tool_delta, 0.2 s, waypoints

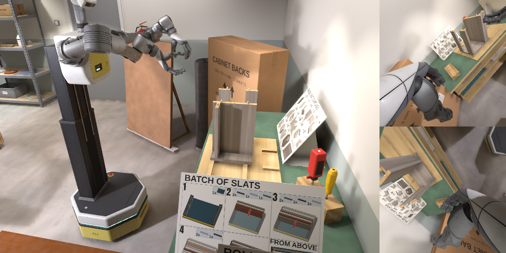R -49 344 1434, 99 0 14, 0 100 1, 69, tips 12 9 134, 25 94 135, 6 94 135, -11 94 131. L -72 389 1791, 0 100 0, -89 0 45, 67, tips 12 -9 134, 25 -93 135, 7 -93 136, -12 -93 132. Base. Camera 1509, -1 45 89, 100 3 0

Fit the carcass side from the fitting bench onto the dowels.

R493496495500502500501t500500500i500500500m500500501r500500500 L497507498501500500500t500501500i501501500m500500500r500500500 B469530499
